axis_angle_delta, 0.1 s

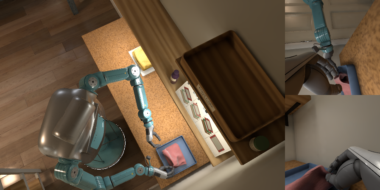R 627 -124 42, 67 48 -56, 73 -57 38, 0, tips 16 42 122, 20 56 125, 4 57 124. L 512 26 75, 76 -25 -60, 16 97 -20, 23, tips 15 -28 124, 21 -66 125, 4 -66 125. Base. Camera 449 -173 1698, -6 30 -95, 98 18 -1

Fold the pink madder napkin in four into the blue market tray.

right position: 0.0 0.0 0.0; thumb: 0.0 0.8 -0.3; index: 0.0 -0.8 -0.3; middle: 0.0 -0.2 -0.1
left position: -0.1 0.2 0.2; rotation: -0.84 0.34 0.43 2.3; gripper: 2.3; thumb: 0.0 0.0 0.0; index: 0.0 0.0 0.0; middle: 0.0 0.0 0.0
base: 0.0 0.0 0.0
